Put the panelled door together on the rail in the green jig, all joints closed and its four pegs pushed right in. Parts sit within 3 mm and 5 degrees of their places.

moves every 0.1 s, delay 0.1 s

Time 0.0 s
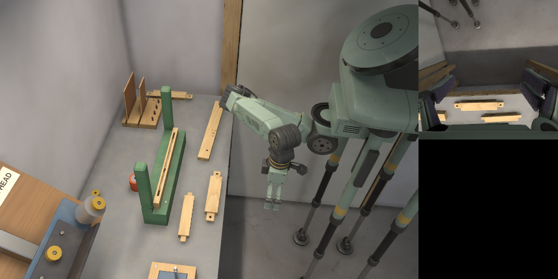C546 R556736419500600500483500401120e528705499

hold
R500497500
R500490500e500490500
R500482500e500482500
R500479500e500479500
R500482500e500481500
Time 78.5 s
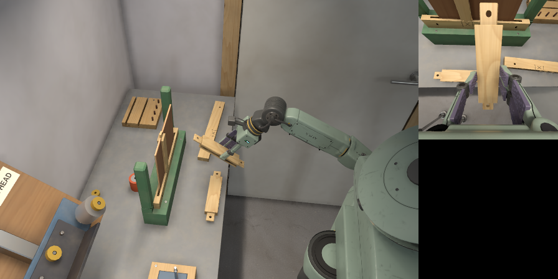C546 R521729455444582511512495599044e633712413

B487526500
B488524500
B490521500
B492517500
B493514500
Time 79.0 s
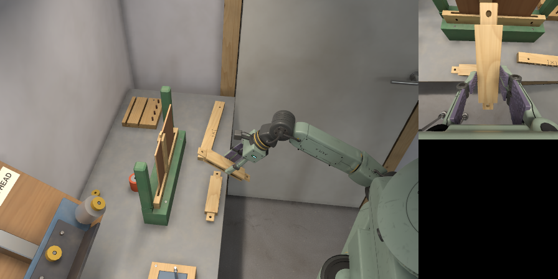C546 R524729441444582511512495599044e636712400

B495510500
B497507500
hold
hold
hold
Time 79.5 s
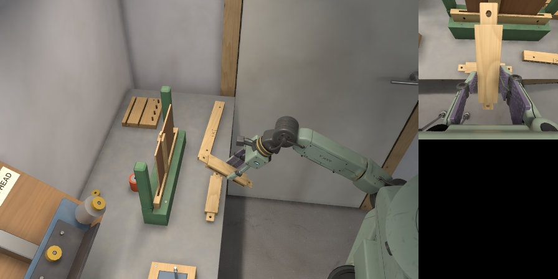C546 R525729436444582511512495599044e637712397

hold
hold
R500496505500500503500
R501492511501500506500
R500487520501500510500
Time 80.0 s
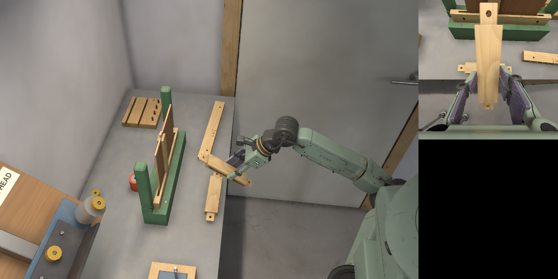C546 R525728438441580511512496599044e637714397

R496484528502500513500
R489484536502500516500
R482485540502500518500
R477487541502500518500
R473489541502500518500
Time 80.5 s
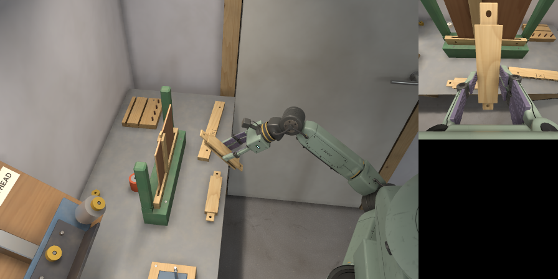C546 R521721453424564512513496599044e634723400

R469491540502500518500
R467493538502500519500
R465494536502500519500
R464495536502500519500
R463496534502500518500
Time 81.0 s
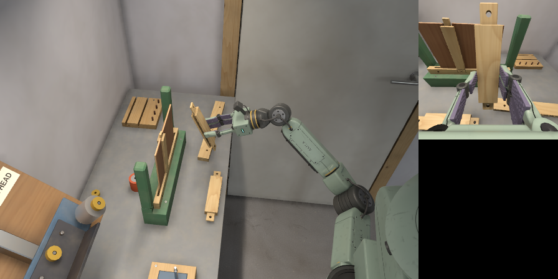C546 R505716474407535512512498599044e617736408

R464497531501500517500
R466498528501500516500
R471500524501500514500
R479500516501500510500
R488499508501501506500
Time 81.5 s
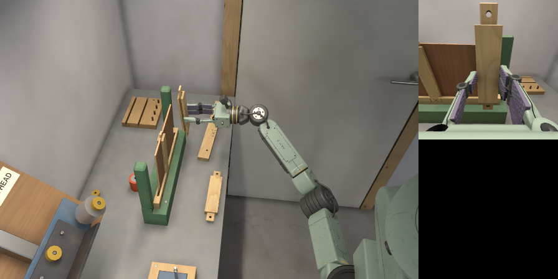C546 R487715490401507511511499599044e592743412

R495498503
R497498502500500502500
hold
hold
R500499500
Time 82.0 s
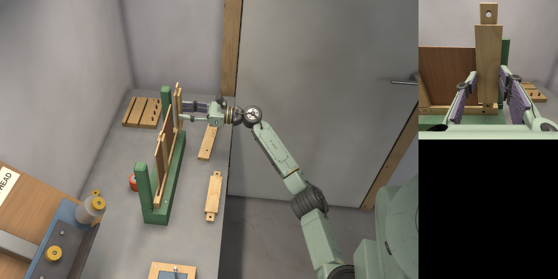C546 R483715493401500511511499599044e587744412

hold
hold
R500500500
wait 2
R494502500
R488505501499500501500
R487505500
